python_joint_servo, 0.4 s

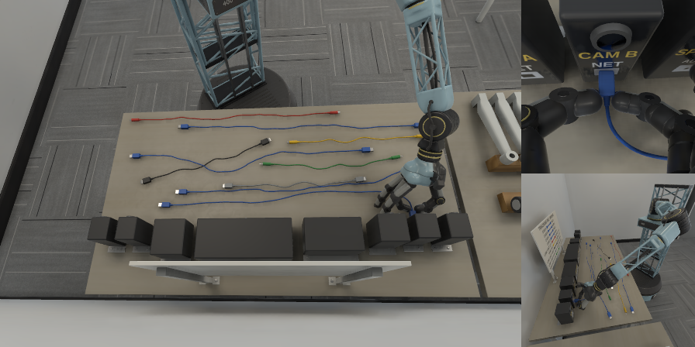R joints -41 86 -53 67 30 23 141, 999 90 42, 52 -44 -73, -62 -78 3, 9, tips 0 -18 159, 30 94 177, 0 14 162, -30 94 176. Torso joints 569. Base. Camera 992 -384 976, -36 14 -92, 53 85 -7
arm.servo_j([-0.711, 1.497, -0.931, 1.161, 0.517, 0.405, 2.463])
arm.gripper.move(0.009)
arm.move_thumb(0.000, -0.018, 0.159)
arm.move_index(0.030, 0.094, 0.177)
arm.move_middle(0.000, 0.014, 0.162)
arm.move_ring(-0.030, 0.094, 0.176)
torso.move(0.569)
base.move(0.000, 0.000, 0.000)

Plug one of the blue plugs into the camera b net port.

arm.servo_j([-0.715, 1.492, -0.927, 1.181, 0.520, 0.381, 2.456])
arm.gripper.move(0.000)
arm.move_thumb(0.000, -0.001, 0.148)
arm.move_middle(0.000, -0.013, 0.144)
arm.move_ring(-0.030, 0.094, 0.177)
base.move(0.000, 0.000, -0.001)
